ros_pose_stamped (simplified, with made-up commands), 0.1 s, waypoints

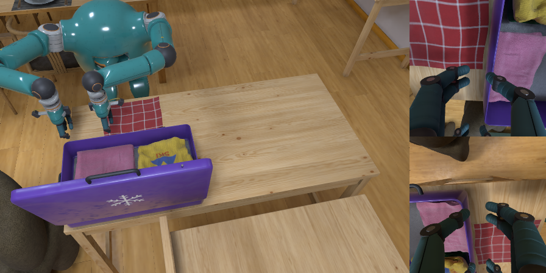R 554 -185 129, -3 0 -100, -100 1 3, 26, tips 0 -22 145, 12 21 146, -12 22 146. L 555 -28 129, -2 -1 -100, 100 0 -2, 26, tips 0 22 146, 12 -21 146, -12 -21 146. Base. Camera 1424 168 1097, -60 14 -79, 21 98 1
right_pose: {position: {x: 0.5540, y: -0.1848, z: 0.1288}, orientation: {x: 0.704, y: -0.710, z: -0.012, w: 0.011}}
right_gripper: {position: 0.0262}
right_thumb: {thumb_x: 0.0000, thumb_y: -0.0221, thumb_z: 0.1454}
right_index: {index_x: 0.0115, index_y: 0.0210, index_z: 0.1464}
right_middle: {middle_x: -0.0115, middle_y: 0.0215, middle_z: 0.1463}
left_pose: {position: {x: 0.5555, y: -0.0279, z: 0.1287}, orientation: {x: -0.709, y: -0.706, z: 0.010, w: 0.002}}
left_gripper: {position: 0.0265}
left_thumb: {thumb_x: 0.0000, thumb_y: 0.0223, thumb_z: 0.1456}
left_index: {index_x: 0.0115, index_y: -0.0214, index_z: 0.1463}
left_middle: {middle_x: -0.0115, middle_y: -0.0212, middle_z: 0.1464}
base: {forward: 0.0000, left: 0.0000, turn_left: 0.000}

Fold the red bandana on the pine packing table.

right_pose: {position: {x: 0.5505, y: -0.1820, z: 0.1288}, orientation: {x: 0.704, y: -0.710, z: -0.012, w: 0.011}}
right_gripper: {position: 0.0288}
right_thumb: {thumb_x: 0.0000, thumb_y: -0.0241, thumb_z: 0.1454}
right_index: {index_x: 0.0115, index_y: 0.0230, index_z: 0.1464}
right_middle: {middle_x: -0.0115, middle_y: 0.0235, middle_z: 0.1463}
left_pose: {position: {x: 0.5524, y: -0.0232, z: 0.1287}, orientation: {x: -0.708, y: -0.706, z: 0.016, w: 0.004}}
left_gripper: {position: 0.0291}
left_thumb: {thumb_x: 0.0000, thumb_y: 0.0243, thumb_z: 0.1456}
left_index: {index_x: 0.0115, index_y: -0.0234, index_z: 0.1463}
left_middle: {middle_x: -0.0115, middle_y: -0.0232, middle_z: 0.1464}
base: {forward: -0.0009, left: -0.0006, turn_left: 0.000}
